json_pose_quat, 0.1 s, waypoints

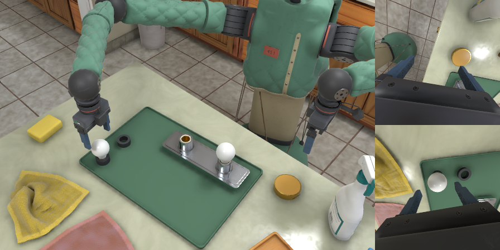R 889 -428 126, 0 0 -100, -99 14 0, 82. L 657 208 154, 0 0 -100, 97 -25 0, 110. Camera 1535 154 1004, -65 -27 -71, -39 92 0
{"right": {"position": [0.889, -0.428, 0.126], "rotation": [0.001, 0.656, -0.755, -0.001], "gripper": 0.082}, "left": {"position": [0.657, 0.208, 0.154], "rotation": [0.000, -0.792, -0.611, 0.001], "gripper": 0.110}}

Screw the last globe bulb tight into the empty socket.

{"right": {"position": [0.889, -0.428, 0.096], "rotation": [0.000, 0.655, -0.756, -0.003]}, "left": {"rotation": [0.001, -0.791, -0.611, -0.003]}}
